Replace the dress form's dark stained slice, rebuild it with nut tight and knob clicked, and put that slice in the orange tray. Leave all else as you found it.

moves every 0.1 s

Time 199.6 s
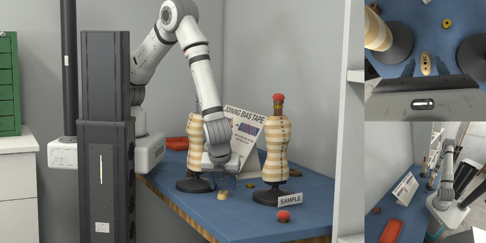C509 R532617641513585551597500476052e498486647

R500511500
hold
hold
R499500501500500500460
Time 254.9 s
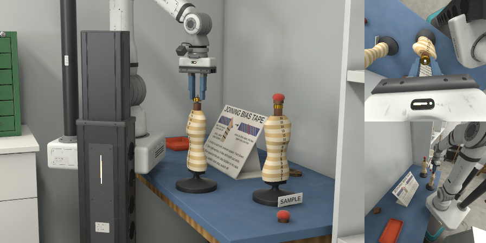C509 R512550662500600500415500553025e447447713

R499500500500563501500
R499500500501562501500
R498500500501562500500
R498500501500563500500
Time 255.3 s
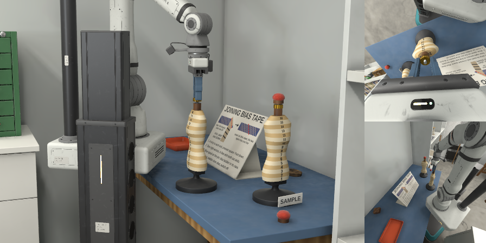C509 R512550661500600500488500599025e447447712

R498500501501563500500
R499500501501563500500
R499500501501563500500
R499500501501563500500
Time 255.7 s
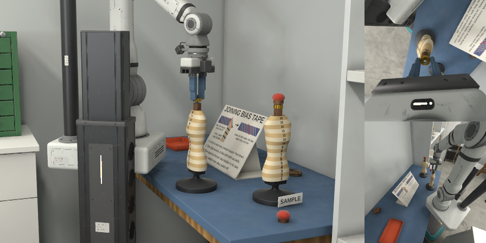C509 R512550661500600499570500571025e447447712

R499500501501563500500
R499500501501563500500
R499500501501563500500
R499500501500563500500
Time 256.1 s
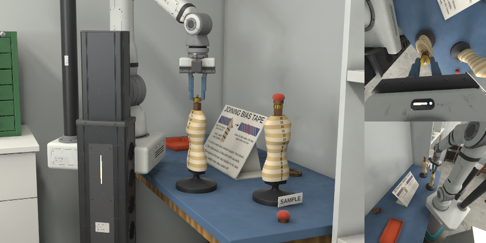C509 R512550661500600500599500489025e447447712

R499500501500562500500
R500500501500562500500
R500500501500563499500
R500500501500563499500
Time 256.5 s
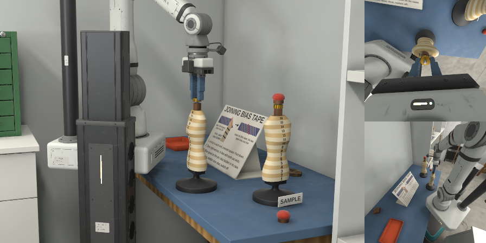C509 R512550661500600500544500410025e447447712

R500500501500563500500
R500500501500563500500
R500500501500549500500
R500500500500525500500
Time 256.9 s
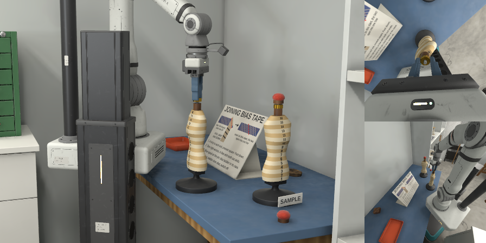C509 R512550662500600500462500407025e447447712

hold
R500500500500501500500
hold
hold
R500500500500500500510
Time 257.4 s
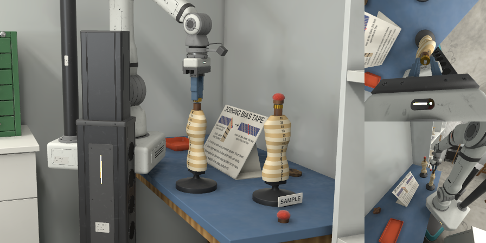C509 R512550662500600500457500410025e447447712

R500500500500500500508
hold
hold
R500500500500487500500
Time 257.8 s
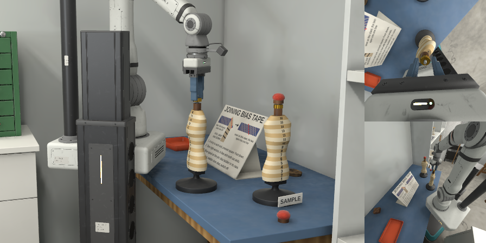C509 R512550662500600500458500409033e447447712

R500500500500463500500
R500500500500444500500
R500500501500438500500
R500500501500438500500
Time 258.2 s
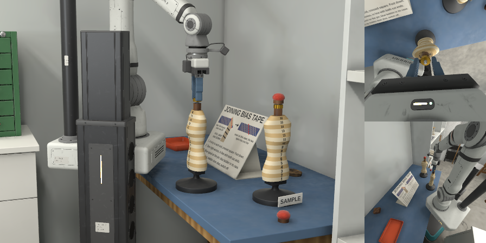C509 R512550662500600500533500406033e447447712

R500500500500437500500
R500500500500437500500
R500500500500437500500
R500500500500438500500
